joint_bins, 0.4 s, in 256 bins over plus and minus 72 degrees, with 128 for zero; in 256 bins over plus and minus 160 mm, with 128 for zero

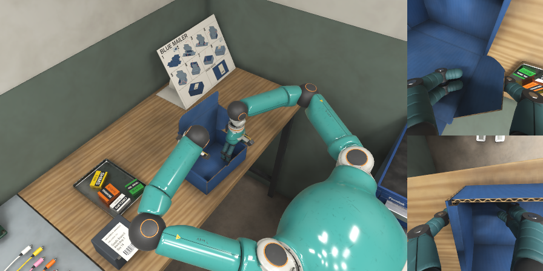R joints 119 59 -71 104 98 -97 -21, 499 -116 22, 1 -5 -100, -6 100 -5, 80, tips 0 -50 146, 12 46 147, -12 49 147. L joints 129 70 -69 113 82 -79 0, 574 103 155, 56 -18 -81, -16 93 -32, 41, tips 0 30 130, 12 -28 131, -12 -28 131. Torso joints 343. Base. Camera -53 616 1053, 49 -49 -72, -71 -70 0

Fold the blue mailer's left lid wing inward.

128 128 128 128 128 128 128 166 128 128 128 128 130 127 128 127 128 128 119 129 127 124 125 168 79 128 127 128 128 128 128 128 128 128 128 128 128 128
